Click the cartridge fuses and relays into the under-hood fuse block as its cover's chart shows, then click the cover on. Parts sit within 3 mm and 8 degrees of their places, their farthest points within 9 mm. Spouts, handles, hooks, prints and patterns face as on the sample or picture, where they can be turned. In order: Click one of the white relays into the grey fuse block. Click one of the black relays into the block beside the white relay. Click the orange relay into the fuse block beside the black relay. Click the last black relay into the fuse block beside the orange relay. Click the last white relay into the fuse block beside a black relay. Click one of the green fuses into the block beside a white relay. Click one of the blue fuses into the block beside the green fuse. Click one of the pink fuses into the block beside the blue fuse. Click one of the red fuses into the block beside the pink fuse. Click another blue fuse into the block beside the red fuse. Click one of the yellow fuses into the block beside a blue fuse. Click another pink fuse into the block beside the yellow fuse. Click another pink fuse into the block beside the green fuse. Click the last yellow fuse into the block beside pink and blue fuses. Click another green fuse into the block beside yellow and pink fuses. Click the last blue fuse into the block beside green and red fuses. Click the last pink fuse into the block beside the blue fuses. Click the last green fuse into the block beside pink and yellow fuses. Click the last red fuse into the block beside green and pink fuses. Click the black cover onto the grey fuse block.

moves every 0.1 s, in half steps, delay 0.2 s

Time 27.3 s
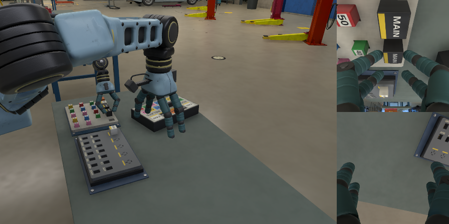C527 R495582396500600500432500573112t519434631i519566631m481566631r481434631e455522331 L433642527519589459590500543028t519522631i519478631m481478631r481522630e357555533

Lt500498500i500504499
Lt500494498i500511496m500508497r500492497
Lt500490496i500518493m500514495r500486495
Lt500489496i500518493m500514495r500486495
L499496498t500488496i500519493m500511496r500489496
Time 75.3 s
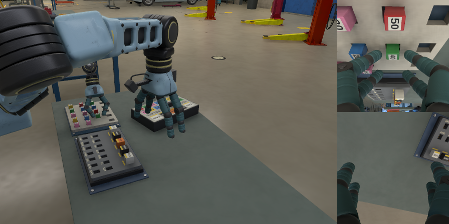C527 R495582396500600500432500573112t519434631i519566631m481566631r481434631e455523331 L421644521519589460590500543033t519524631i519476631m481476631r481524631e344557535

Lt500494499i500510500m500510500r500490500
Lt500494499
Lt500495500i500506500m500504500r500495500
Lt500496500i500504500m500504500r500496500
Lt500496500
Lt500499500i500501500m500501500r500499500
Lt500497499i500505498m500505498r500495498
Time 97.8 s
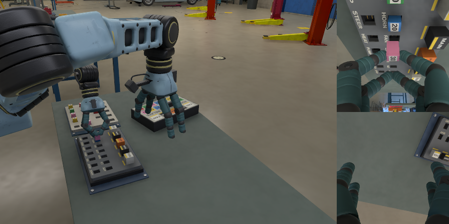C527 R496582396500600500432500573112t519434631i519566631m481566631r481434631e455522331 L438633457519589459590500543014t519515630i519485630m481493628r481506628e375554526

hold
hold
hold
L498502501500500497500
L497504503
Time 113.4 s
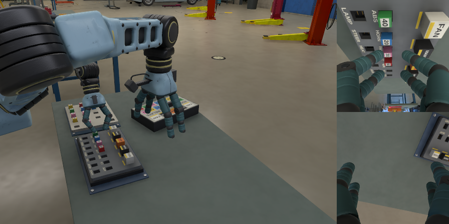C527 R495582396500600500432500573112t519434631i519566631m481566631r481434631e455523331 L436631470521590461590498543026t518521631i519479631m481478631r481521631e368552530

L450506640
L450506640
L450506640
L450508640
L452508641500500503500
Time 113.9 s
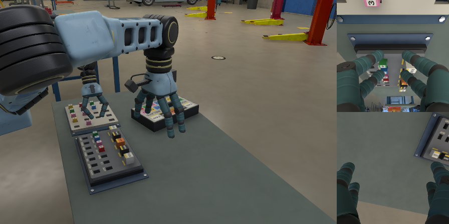C527 R495582396500600500432500573112t519434631i519566631m481566631r481434631e455523331 L425632500521589460590498543026t518521631i519479631m481478631r481521631e344555536

L452508638e462504500
L455508633
L456512625
L461516611
L467520596
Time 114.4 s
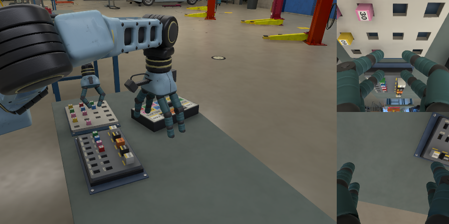C527 R495582396500600500432500573112t519434631i519566631m481566631r481434631e455523331 L416633528520589459590500543026t518521631i519479631m481478631r481521631e335557536

L473524575500500500500
L479526557
L488518536
hold
hold
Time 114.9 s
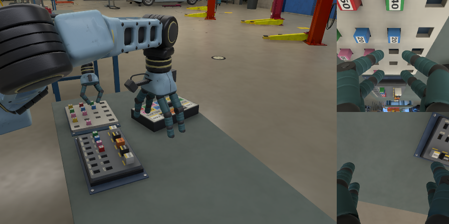C527 R495582396500600500432500573112t519434631i519566631m481566631r481434631e455523331 L411638543520589459591500543026t518521631i519479631m481478631r481521631e336560535

hold
hold
L497508500
L497518500
L499524498
L500524500
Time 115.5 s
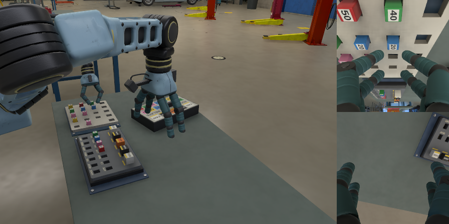C527 R495582396500600500432500573112t519434631i519566631m481566631r481434631e455522331 L411640544520589459590500543026t518521631i519479631m481478631r481521631e336560535

L500520500
L499516498
L499510498
hold
hold
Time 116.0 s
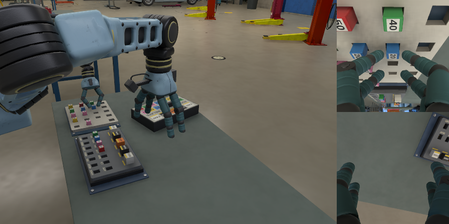C527 R495582396500600500432500573112t519434631i519566631m481566631r481434631e455523331 L411644544520589459590500543026t518521631i519479631m481478631r481521631e338562535

hold
Lt500495500i500505500m500504500r500496500
hold
Lt500495500i500505500m500504500r500496500
Lt500497500i500504500m500504500r500496500
Lt501500500i500501500m500504500
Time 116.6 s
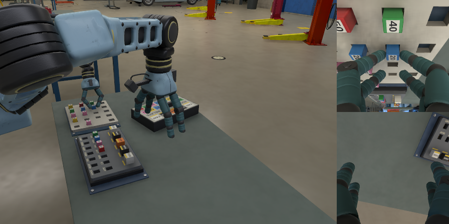C527 R495582396500600500432500573112t519434631i519566631m481566631r481434631e455522331 L411644544520589459590500543018t518517631i519483631m481481631r481518631e338562535

Lt500497499i500505498m500503499r500497499
Lt500494497i500509496m500507497r500493497
Lt500491497i500513495m500510496r500489496
L497496500
L497480500i500513496m500506498
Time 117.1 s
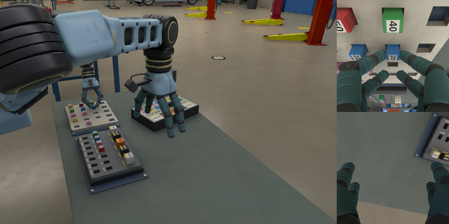C527 R495582396500600500432500573112t519434631i519566631m481566631r481434631e455523331 L411644544520589459590500543014t519515630i519484631m481489629r481510629e338562535

L499458496
L503432485t500492497i500513495
L508418465
L520426433e486464501
L531446401
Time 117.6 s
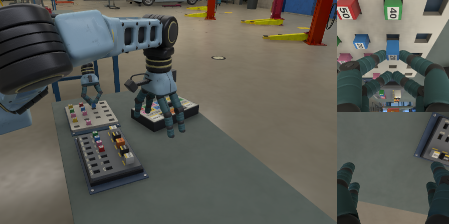C527 R495582396500600500432500573112t519434631i519566631m481566631r481434631e455523331 L411637543520589460590499543014t519515631i519485631m481493627r481506628e336560535

L537470380
L541484369
L543494365
L542496364
Re500500503 L542498364e556490499
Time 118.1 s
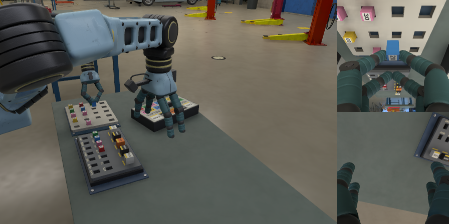C527 R495582396500600500432500573112t519434631i519566631m481566631r481434631e455522331 L418628522519590460590500543014t519515631i519485631m481493627r481506628e335555536

L542498364e564488497
L542500364e576488493
L542500364
L542500364
L542498364
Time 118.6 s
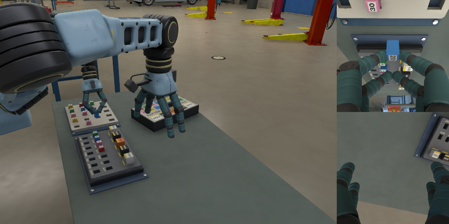C527 R495582396500600500432500573112t519434631i519566631m481566631r481434631e455522331 L429628493519590460590500543014t519515631i519485631m481493627r481506628e349552535

L542498364
L544498363
L544498363
L542500367
L538502375e600494436
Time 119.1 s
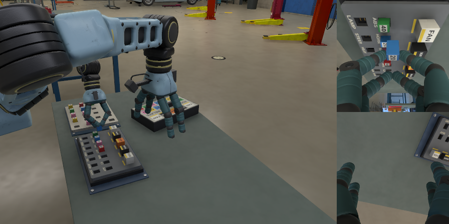C527 R495582396500600500432500573112t519434631i519566631m481566631r481434631e455522331 L438628465519590460590500543014t519515631i519485631m481493627r481506628e369551529

L535506384e590498433
L529514402e573506441
L523524420
L514532448
L506538472
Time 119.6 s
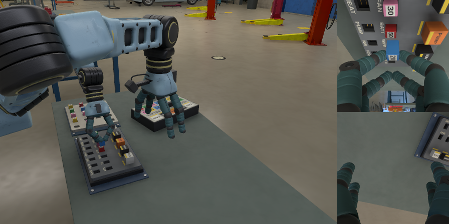C527 R496582396500600500432500573112t519434631i519566631m481566631r481434631e455523331 L445630445519590460591500543014t519515631i519485631m481493627r481506628e384550519

L502528490
hold
hold
Li501513495
Li501513495
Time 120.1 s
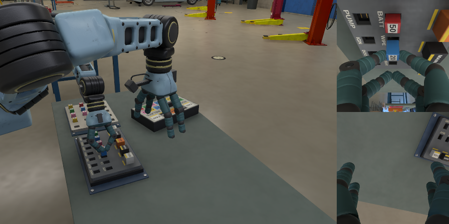C527 R495582396500600500432500573112t519434631i519566631m481566631r481434631e455522331 L447635440519589459590500543014t519515631i519485631m481493627r481506628e389554514

Li501513495
L497500500i501513495
L497504500500502500500i501513495
L496506501500504500500i501513495
L496508501i502513495
L497510500i502513495
L497512500i502513495
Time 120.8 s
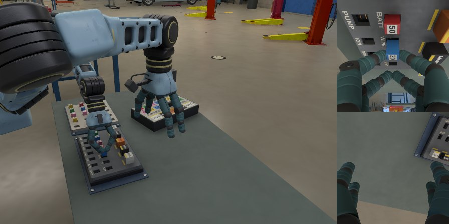C527 R496582396500600500432500573112t519434631i519566631m481566631r481434631e455522331 L446636440519589459591500541014t519515631i519485631m481493627r481506628e390555514

L497510500i502513495
Li502513495
Li502513495
Li502513495
Li502513495
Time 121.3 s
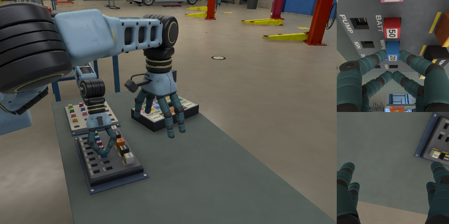C527 R495582396500600500432500573112t519434631i519566631m481566631r481434631e455522331 L446638440519589459591500541014t519515630i519485631m481493627r481506628e390556514

Li502513495
Lt500489496i502518492m500507497r500493496
L498504501t500479490i502532481m500521487r500479487
L500508500t500469481i501544465m500533473r500467472
L500514500t500468479i501545463m500534471r500467471
L500520500t500468480i501546463r500467471
L500526500i501546462
L500528500i501546462
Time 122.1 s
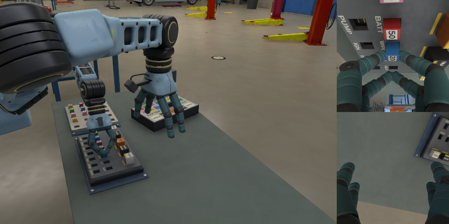C527 R495582396500600500432500573112t519434631i519566631m481566631r481434631e455522331 L447639440519589459591500541011t518513629i519485630m481495626r481504626e390557513

L501526502
hold
L500508500
L500498503
L500496503
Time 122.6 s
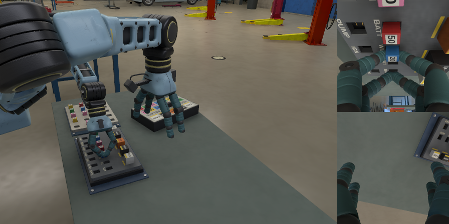C527 R495582396500600500432500573112t519434631i519566631m481566631r481434631e455522331 L447640440518590460591500541011t518513629i519486630m481495626r481504626e391558513

hold
hold
L498498501499500498500
hold
hold
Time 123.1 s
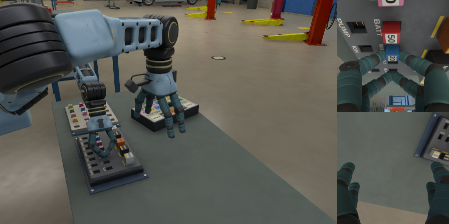C527 R495582396500600500432500573112t519434631i519566631m481566631r481434631e455522331 L447640440518589459591500541011t519513629i519485630m481495626r481504626e390557513

Lt500483492i500527486m500519488r500481488
Lt500501500i500501500m500499500r500499500
L496498501t500502500i500498500m500498500r500502500
L494496499t500504500i500496500m500496500r500504500
L494482499500504500500t500504500m500497500r500504500
L494466499500510500500
L491458505500522500500t500501500m500495501r500506501
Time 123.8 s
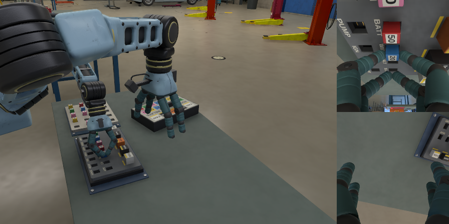C527 R496582396500600500432500573112t519434631i519566631m481566631r481434631e455522331 L446639440518589459591500541020t519517630i519481631m481491627r481508627e390557514

L486460511500534500500t500501501i500498500m500493503r500509503
L481466521500544500500t500502501m500491503r500510503
L474472528500550500500r500508503
L468480536500552500500m500495501
L464484542499552498500t500501500m500497501r500503501
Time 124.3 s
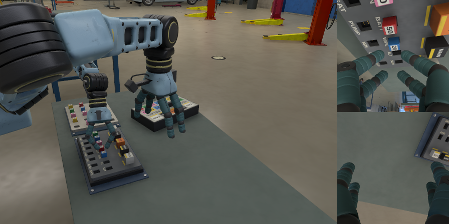C527 R496582396500600500432500573112t519434631i519566631m481566631r481434631e455522331 L444632442508589456598500519025t519520631i519479631m481482630r481518630e387556517

L463490543500550500500
L462494546500550500500m500498501r500502500
L462496546500550500500
L461498547498552501500
L462500548500552500500
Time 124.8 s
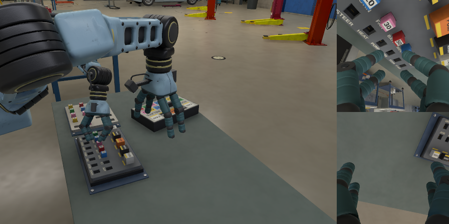C527 R495582396500600500432500573112t519434631i519566631m481566631r481434631e455522331 L436630451493589456599500484026t519521631i519479631m481479631r481521631e382558521

L461500547500552500500
L462500548500552500500
L462498548501550502500
L462498548501550502500
L463498550501550502500
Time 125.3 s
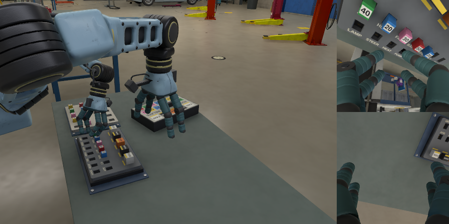C527 R495582396500600500432500573112t519434631i519566631m481566631r481434631e455522331 L429630461478589461586499450026t519521631i519479631m481479631r481522631e379559523

L463500550500552500500
L463500550500552500500
L463500550500552500500
L463500550500550500500
L463500550501550502500e494484505
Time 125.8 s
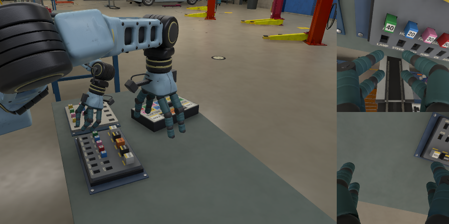C527 R496582396500600500432500573112t519434631i519566631m481566631r481434631e455522331 L422630470466589470566499425026t519521631i519479631m481479631r481522631e377559524

L463500550501550502500e494482505
L463498550500550500500e492484506
L463498550500552500500e488488510
L464498552500552500500e486490511
L466498550500552500500e485492510
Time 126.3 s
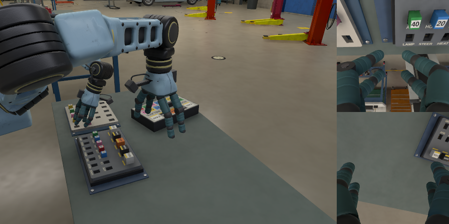C527 R496582396500600500432500573112t519434631i519566631m481566631r481434631e455523331 L414630482457589485533499405026t519521631i519479631m481479631r481522631e374556526

L466500550501550502500
L466500550503550500500
L466500550502550499500
L466500550500550500500
L466500550500550500500
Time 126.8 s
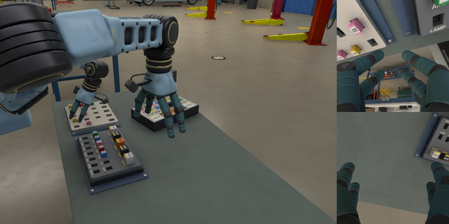C527 R496582396500600500432500573112t519434631i519566631m481566631r481434631e455522331 L407630492455589501497500400026t519521631i519479631m481479631r481522631e370554528

L466502550500552500500
L469504548500552500500
L471508547501550502500
L472510545501550502500
L474512541500550500500
